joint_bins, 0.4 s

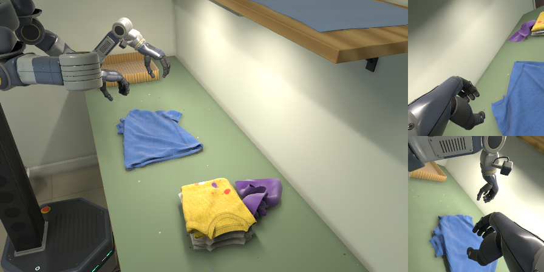R joints 39 99 -102 136 36 -61 86, 373 -33 984, 18 11 -98, 84 50 21, 35, tips 15 22 124, 21 72 125, 4 72 125, -13 72 122, -28 74 110. L joints 15 44 -31 99 25 -89 5, 563 91 994, 13 -6 -99, -90 40 -14, 35, tips 15 -22 124, 21 -72 125, 4 -72 126, -12 -72 121, -27 -74 110. Torso joints 568. Base. Camera 369 -1225 1563, 24 79 -56, 96 -28 1

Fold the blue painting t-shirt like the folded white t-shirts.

120 126 127 125 130 122 131 83 128 130 128 128 125 128 128 125 128 128 126 127 129 125 128 128 127 128 123 127 133 126 90 128 127 128 128 128 128 128 129 128 128 129 128 128 128 128 128 128 128 128
